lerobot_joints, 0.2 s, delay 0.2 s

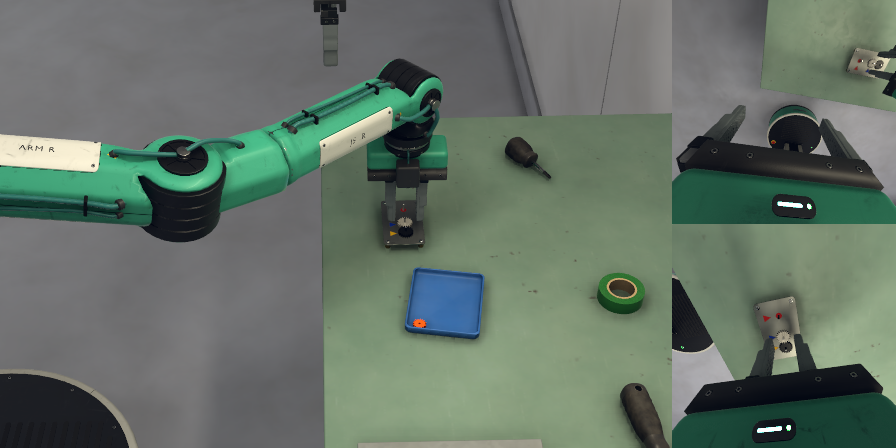R joints 80 0 -85 43 79 -85 -45, 753 12 888, 1 0 -100, 100 -2 1, 30. L joints 73 34 -54 89 74 -115 47, 648 230 1052, 0 0 -100, 0 -100 0, 110. Torso joints 640. Camera 644 -1241 1935, 0 76 -65, 100 -2 -1
{"right_j1.pos": 79.7, "right_j2.pos": -0.2, "right_j3.pos": -84.9, "right_j4.pos": 43.3, "right_j5.pos": 78.5, "right_j6.pos": -85.3, "right_j7.pos": -45.3, "right_grip.pos": 27, "left_j1.pos": 72.8, "left_j2.pos": 34.2, "left_j3.pos": -53.7, "left_j4.pos": 89.3, "left_j5.pos": 73.8, "left_j6.pos": -115.3, "left_j7.pos": 46.9, "left_grip.pos": 100, "t1.pos": 639.6}

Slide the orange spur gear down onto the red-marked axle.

{"right_j1.pos": 81.6, "right_j2.pos": 10.1, "right_j3.pos": -83.7, "right_j4.pos": 53.8, "right_j5.pos": 79.9, "right_j6.pos": -88.0, "right_j7.pos": -42.8, "right_grip.pos": 0, "left_j1.pos": 72.8, "left_j2.pos": 34.2, "left_j3.pos": -53.8, "left_j4.pos": 89.3, "left_j5.pos": 73.8, "left_j6.pos": -115.2, "left_j7.pos": 46.9, "left_grip.pos": 100, "t1.pos": 639.9}
